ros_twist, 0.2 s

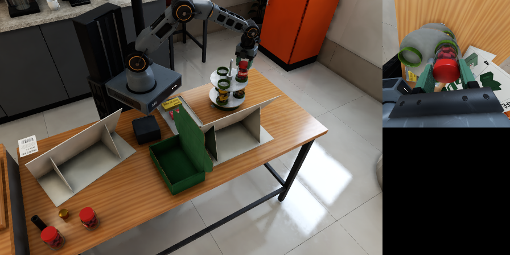R 462 360 1060, 0 -2 -100, 100 5 0, 51. Base. Camera 913 -803 1864, -38 57 -73, 83 56 0

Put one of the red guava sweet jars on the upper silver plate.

twist: {linear: {x: 0.000, y: 0.003, z: -0.023}, angular: {x: 0.00, y: 0.00, z: 0.00}}
gripper: {position: 0.041}
cmd_vel: {linear: {x: 0.000, y: 0.000}, angular: {z: 0.00}}
